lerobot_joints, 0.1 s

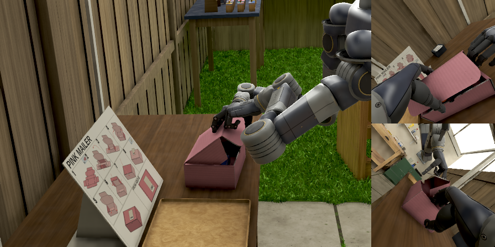R joints 64 24 -49 78 98 -93 -101, 453 -176 851, 32 63 -71, -3 75 66, 50, tips 15 14 124, 21 79 125, 4 79 125, -13 80 122, -28 82 109. L joints 18 63 -95 118 7 -98 85, 434 -10 922, 32 -3 -95, -94 9 -32, 94, tips 15 7 125, 24 -102 126, 6 -102 126, -10 -41 64, -21 -39 58. Torso joints 544. Base. Camera 303 1637 1595, 16 -92 -36, -99 -14 -7
{"right_j1.pos": 63.6, "right_j2.pos": 24.4, "right_j3.pos": -48.6, "right_j4.pos": 78.0, "right_j5.pos": 98.4, "right_j6.pos": -92.9, "right_j7.pos": -101.3, "right_grip.pos": 52, "right_thumb_x.pos": 15.3, "right_thumb_y.pos": 14.5, "right_thumb_z.pos": 124.2, "right_index_x.pos": 20.9, "right_index_y.pos": 79.3, "right_index_z.pos": 125.4, "right_middle_x.pos": 3.8, "right_middle_y.pos": 79.4, "right_middle_z.pos": 125.2, "right_ring_x.pos": -12.8, "right_ring_y.pos": 80.0, "right_ring_z.pos": 121.7, "right_little_x.pos": -27.6, "right_little_y.pos": 82.4, "right_little_z.pos": 108.8, "left_j1.pos": 17.6, "left_j2.pos": 63.2, "left_j3.pos": -95.1, "left_j4.pos": 118.1, "left_j5.pos": 7.5, "left_j6.pos": -98.1, "left_j7.pos": 85.4, "left_grip.pos": 98, "left_thumb_x.pos": 14.9, "left_thumb_y.pos": 6.7, "left_thumb_z.pos": 124.7, "left_index_x.pos": 23.9, "left_index_y.pos": -102.1, "left_index_z.pos": 125.5, "left_middle_x.pos": 6.3, "left_middle_y.pos": -101.9, "left_middle_z.pos": 125.6, "left_ring_x.pos": -9.8, "left_ring_y.pos": -40.6, "left_ring_z.pos": 64.4, "left_little_x.pos": -21.3, "left_little_y.pos": -39.5, "left_little_z.pos": 57.9, "t1.pos": 543.7, "forward.pos": 0.0, "left.pos": 0.0, "turn_left.pos": 0.0}

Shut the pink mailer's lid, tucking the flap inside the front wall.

{"right_j1.pos": 63.5, "right_j2.pos": 24.6, "right_j3.pos": -49.0, "right_j4.pos": 77.6, "right_j5.pos": 97.2, "right_j6.pos": -92.7, "right_j7.pos": -101.7, "right_grip.pos": 36, "right_thumb_x.pos": 15.4, "right_thumb_y.pos": 14.4, "right_thumb_z.pos": 124.2, "right_index_x.pos": 21.4, "right_index_y.pos": 57.3, "right_index_z.pos": 121.4, "right_middle_x.pos": 3.8, "right_middle_y.pos": 79.5, "right_middle_z.pos": 125.3, "right_ring_x.pos": -12.8, "right_ring_y.pos": 79.9, "right_ring_z.pos": 121.6, "right_little_x.pos": -27.7, "right_little_y.pos": 82.3, "right_little_z.pos": 108.8, "left_j1.pos": 17.8, "left_j2.pos": 62.8, "left_j3.pos": -97.9, "left_j4.pos": 117.9, "left_j5.pos": 3.0, "left_j6.pos": -97.4, "left_j7.pos": 87.0, "left_grip.pos": 80, "left_thumb_x.pos": 15.0, "left_thumb_y.pos": 0.0, "left_thumb_z.pos": 126.4, "left_index_x.pos": 23.9, "left_index_y.pos": -98.9, "left_index_z.pos": 126.2, "left_middle_x.pos": 6.3, "left_middle_y.pos": -98.5, "left_middle_z.pos": 125.4, "left_ring_x.pos": -9.8, "left_ring_y.pos": -40.6, "left_ring_z.pos": 61.4, "left_little_x.pos": -21.2, "left_little_y.pos": -39.4, "left_little_z.pos": 56.0, "t1.pos": 543.1, "forward.pos": -0.1, "left.pos": -0.2, "turn_left.pos": 0.0}
